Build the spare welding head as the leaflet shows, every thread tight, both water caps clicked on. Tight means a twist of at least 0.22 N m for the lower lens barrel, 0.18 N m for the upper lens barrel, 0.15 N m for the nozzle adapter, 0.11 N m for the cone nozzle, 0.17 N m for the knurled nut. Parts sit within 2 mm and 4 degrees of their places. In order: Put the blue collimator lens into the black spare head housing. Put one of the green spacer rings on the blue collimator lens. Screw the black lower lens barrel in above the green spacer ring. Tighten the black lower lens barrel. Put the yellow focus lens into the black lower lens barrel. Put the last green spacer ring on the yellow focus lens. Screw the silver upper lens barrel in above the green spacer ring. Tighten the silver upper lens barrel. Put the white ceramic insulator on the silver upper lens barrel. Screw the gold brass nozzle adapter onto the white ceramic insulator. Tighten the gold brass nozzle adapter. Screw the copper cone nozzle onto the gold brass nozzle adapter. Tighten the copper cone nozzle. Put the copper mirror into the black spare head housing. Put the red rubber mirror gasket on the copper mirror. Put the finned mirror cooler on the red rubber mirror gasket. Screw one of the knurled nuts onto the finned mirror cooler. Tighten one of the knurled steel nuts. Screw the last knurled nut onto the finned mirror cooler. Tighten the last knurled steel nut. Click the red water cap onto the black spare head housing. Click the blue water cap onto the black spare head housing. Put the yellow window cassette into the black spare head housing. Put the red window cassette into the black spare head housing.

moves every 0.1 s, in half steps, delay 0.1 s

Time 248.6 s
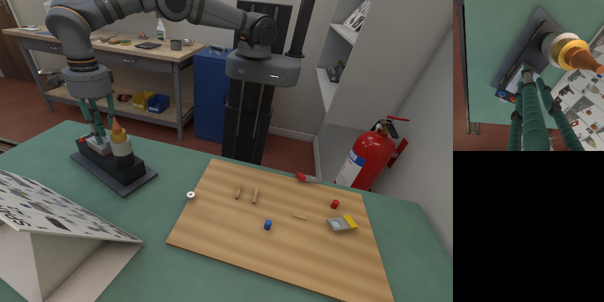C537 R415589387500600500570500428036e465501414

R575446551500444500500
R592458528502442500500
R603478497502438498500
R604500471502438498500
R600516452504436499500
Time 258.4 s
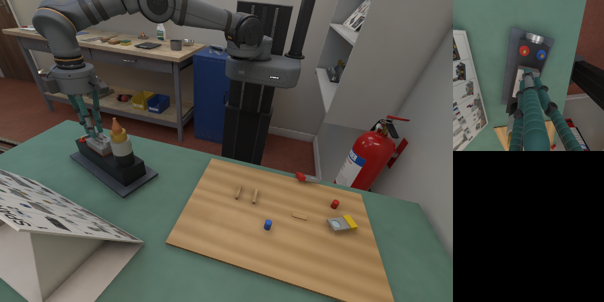C537 R401593395500600500472500596022e452504420

R498502498500606500500e505526495
R498502498500604500500
R498502500500606500500
R498502500498606500500
R498502500500606502500
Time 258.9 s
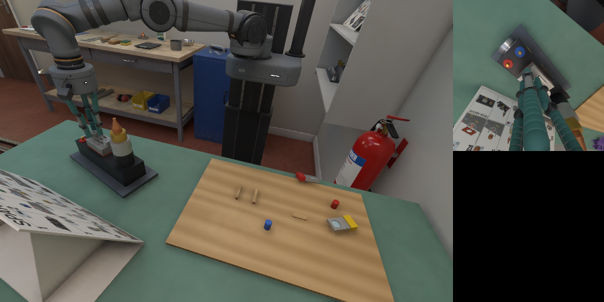C537 R401593395500600500564499576022e453510419

R498502500500608500500
R498502500500606500500e504524501
R498502500500606500500
R498500500500606500500
R498500500500606500500
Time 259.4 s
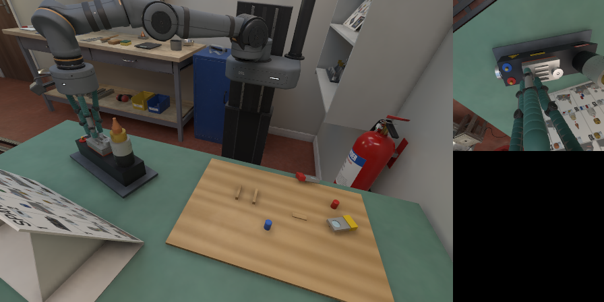C537 R401593395500600500599500487022e454515419

R498500500500606500500
R498500500500606500500
R498500500500600500510
R498500500500562500509e498502500
R498500500500516500500
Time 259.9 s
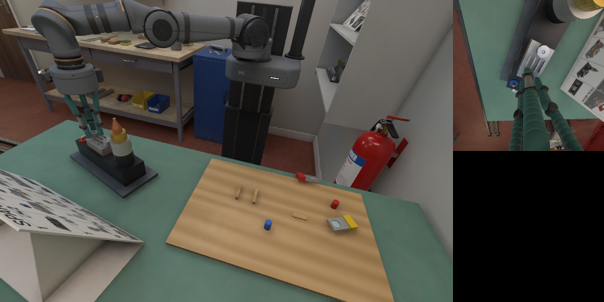C537 R401593395500600500548500412025e454519419

R500502500500460500500
R500502502500418500500
R500500500500400500500
R500500500500396500500
R500500498500394502500
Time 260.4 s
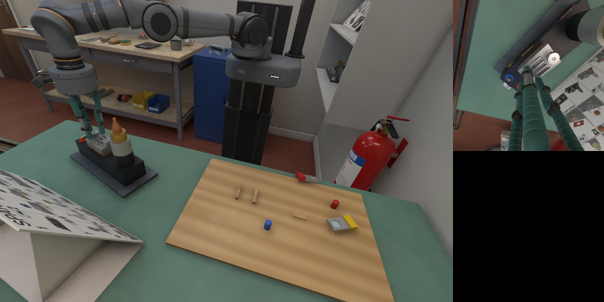C537 R401593395500600500587500451031e454516419

R500498500500396502500
R502498500500396500500
R500500500500396500500e498486502
R498500500500396500500
R500500500500396500500
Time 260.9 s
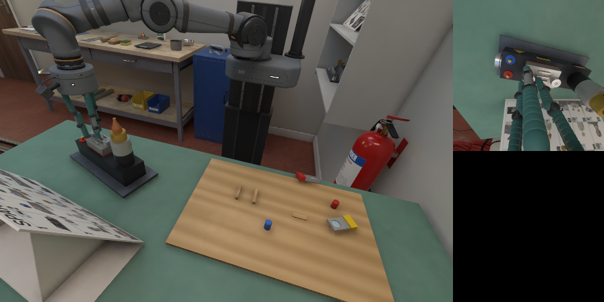C537 R401593395500600500589500545031e454510419

R500498500500396500500
R500500500500398500500
R500500500500398500500
R500500500500396500500e496488501
R500500500500396500500
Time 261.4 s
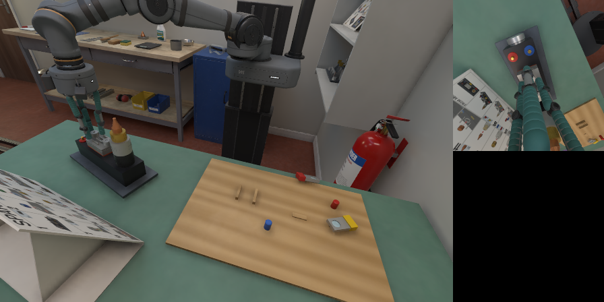C537 R401593395500600500513500599031e452505420

R500500500500396500500
R500500502500396500500
R500500500500396500500
R500500500500396500500
R500500500500396498500
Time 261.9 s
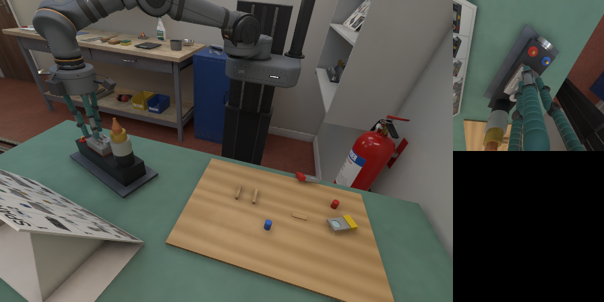C537 R401593395500600500425500566031e451501420

R500500500500396498500
R500500500500396500500
R500500500500396500500e497490503
R500498500500396500500
R500500500500398500500
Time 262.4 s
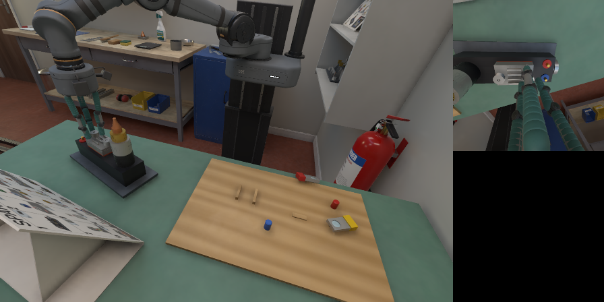C537 R401593395500600500403500474031e449498421

R500500500500396500500
R500500500500396500500
R500500500500404500500
R500500500500440500500
hold
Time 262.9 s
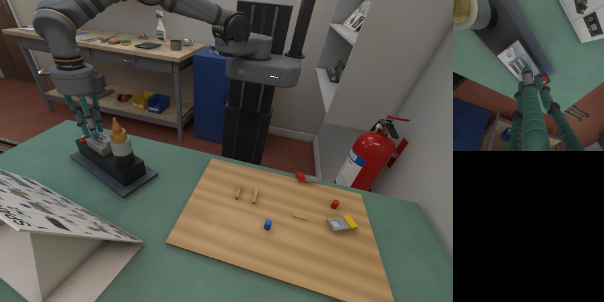C537 R401593395500600500461500408031e447495423

R500500500500498500500
hold
R500500500500500500484
hold
R500500500500506500500
R500500500500542500500
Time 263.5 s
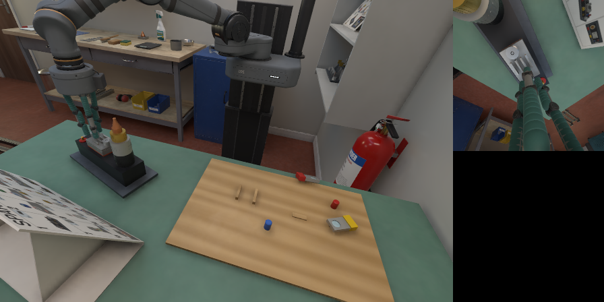C537 R401593395500600500465500406023e447495423

R500500500500582500500e508510493
R500500500500602500500
R500500500500604500500
R500500500500604500500
R500500500500604500504
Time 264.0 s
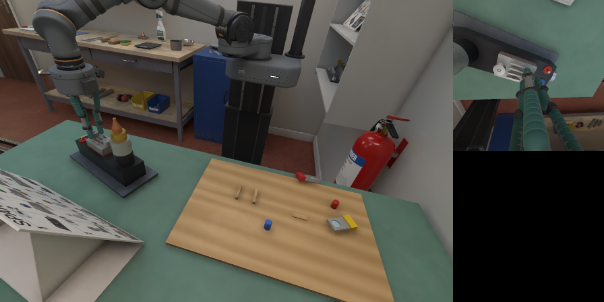C537 R401593395500600500408500460022e448497422

R500500498500604500500
R500500498500606500500
R498498498500604500500e509518496
R498498498498604500500
R498498498498604502500
